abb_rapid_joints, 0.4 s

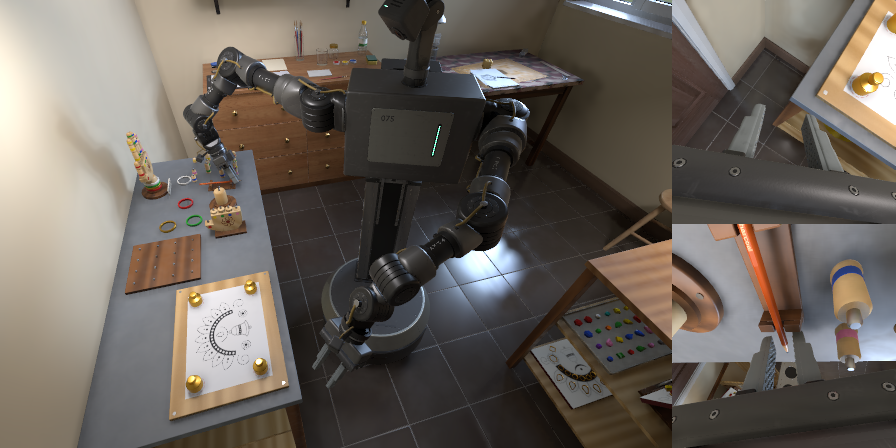R joints 78 128 -130 83 -55 36 112, -79 -640 35, 12 42 -90, -92 -28 -26, 20. L joints 82 -13 -100 46 -43 -8 -79, 682 -160 99, 42 -42 -80, -71 -70 0, 42. Torso joints 748. Base. Camera 989 -110 883, -71 -7 -70, -12 99 1
T_ROB_R: MoveAbsJ [77.9,128.4,-130.0,82.6,-55.1,35.9,111.9], vmax, fine, tool0;
T_ROB_R: g_MoveTo 20.5;
T_ROB_L: MoveAbsJ [81.9,-12.7,-100.2,45.9,-42.6,-8.2,-78.7], vmax, fine, tool0;
T_ROB_L: g_MoveTo 42.1;
Set_torso [747.5];
Set_base [0.0,0.0,0.0];

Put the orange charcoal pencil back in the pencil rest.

T_ROB_R: MoveAbsJ [67.8,131.6,-120.9,84.6,-58.3,41.0,109.4], vmax, fine, tool0;
T_ROB_R: g_MoveTo 39.9;
